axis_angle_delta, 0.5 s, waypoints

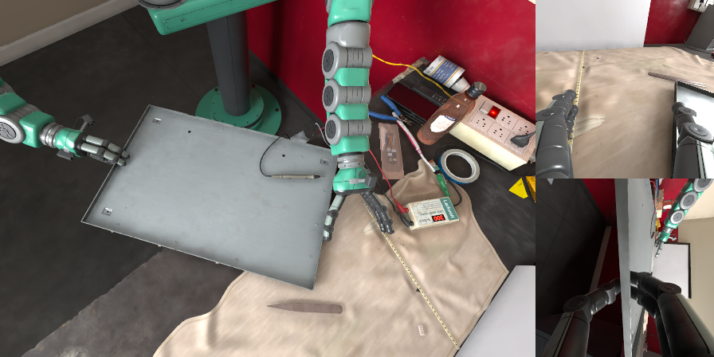R 519 -520 768, 62 70 -34, 22 26 94, 0, tips 0 -10 145, 12 6 146, -12 6 146. L 964 -78 794, 87 -33 -37, -32 -94 9, 126, tips 0 75 145, 12 -74 147, -12 -74 147. Camera 978 -338 1395, -34 20 -92, 46 89 2

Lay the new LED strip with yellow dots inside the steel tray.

right position: 0.0 -0.1 0.0; rotation: 0.27 0.06 0.96 0.8; thumb: 0.0 1.4 -0.7; index: 0.0 -0.8 -0.3; middle: 0.0 -1.3 -0.6
left position: 0.0 0.0 -0.2; thumb: 0.0 0.1 0.0; index: 0.0 0.0 0.0; middle: 0.0 0.0 0.0
